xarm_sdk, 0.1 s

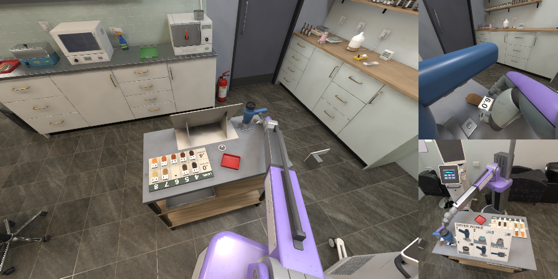R 943 133 16, 35 54 -77, 84 -55 -1, 9, tips 14 26 121, 16 67 123, 7 33 79, -8 29 71, -16 31 62. Base. Head 20 50. Camera 29 198 818, 60 22 -77, 34 -94 0
arm.set_servo_cartesian([943.4, 132.6, 15.9, -179.6, -40.0, 56.6])
arm.set_gripper_position(82)
arm.move_thumb(13.6, 26.2, 121.2)
arm.move_index(15.5, 67.5, 122.8)
arm.move_middle(6.6, 33.0, 78.6)
arm.move_ring(-8.2, 29.3, 71.4)
arm.move_little(-16.5, 30.6, 61.9)
base.move(0.0, 0.0, 0.0)
head.move(19.9, 50.0)

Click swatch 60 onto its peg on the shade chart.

arm.set_servo_cartesian([942.9, 131.7, 17.3, -179.6, -40.0, 56.7])
arm.set_gripper_position(0)
arm.move_thumb(20.1, 64.9, 102.1)
arm.move_index(23.1, 26.3, 104.1)
arm.move_middle(6.6, 32.0, 74.6)
arm.move_ring(-8.2, 28.3, 67.4)
arm.move_little(-15.7, 31.2, 59.1)
